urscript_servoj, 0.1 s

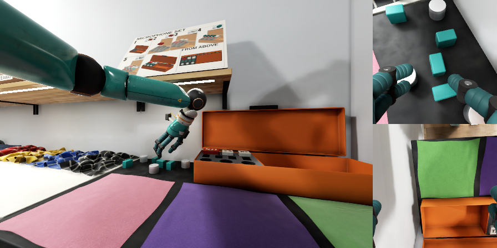R joints 159 -5 90 107 53 108 13, 394 -318 341, 0 0 -100, 0 100 0, 126, tips 0 -75 146, 12 74 147, -12 74 147. L joints 114 49 -81 84 -118 104 32, 636 228 76, 25 55 -80, 91 -42 -1, 43, tips 0 25 146, 12 -34 147, -12 -37 147. Torso joints 349. Base. Head 15 0. Camera 178 23 183, 97 26 0, 26 -97 0
servoj([2.7798, -0.0927, 1.5727, 1.8642, 0.9203, 1.8890, 0.2321]) # right
rq_move(0) # right
set_thumb([0.000, -0.075, 0.146]) # right
set_index([0.012, 0.074, 0.147]) # right
set_middle([-0.012, 0.074, 0.147]) # right
servoj([1.9891, 0.8609, -1.4201, 1.4625, -2.0508, 1.8158, 0.5670]) # left
rq_move(168) # left
set_thumb([0.000, 0.025, 0.146]) # left
set_index([0.012, -0.034, 0.147]) # left
set_middle([-0.012, -0.037, 0.147]) # left
set_torso([0.349])
set_base([0.000, 0.000, 0.0000])
set_head([0.2620, 0.0002])

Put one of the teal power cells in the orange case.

servoj([1.9708, 0.8399, -1.4050, 1.3316, -2.0251, 1.8134, 0.5857]) # left
set_thumb([0.000, 0.024, 0.146]) # left
set_index([0.012, -0.033, 0.146]) # left
set_head([0.2636, 0.0018])
